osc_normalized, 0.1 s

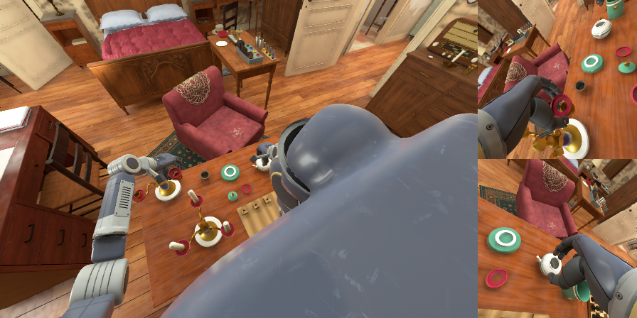R 300 -432 203, 0 0 -100, 86 -51 0, 38, tips 15 20 124, 24 74 125, 6 73 125, -10 40 66, -21 39 59. L 531 -84 226, -1 0 -100, -30 95 1, 48, tips 16 -14 124, 24 -77 125, 6 -77 125, -10 -43 56, -22 -42 51. Base. Head -45 57. Camera 82 -51 871, 38 -38 -84, -71 -71 0

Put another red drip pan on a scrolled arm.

[0.000, 0.000, 0.000, 0.000, 0.000, 0.000, 0.20, 0.000, 0.000, 0.000, 0.000, 0.000, 0.000, 0.000, 0.000, 0.000, 0.000, 0.000, 0.000, 0.000, 0.000, 0.000, -0.004, -0.003, -0.014, 0.000, 0.000, 0.000, 0.30, 0.000, 0.000, 0.000, 0.000, 0.000, 0.000, 0.000, 0.000, 0.000, 0.000, 0.000, 0.000, 0.000, 0.000, 0.000, 0.000, 0.000, 0.000, 0.000, 0.000]
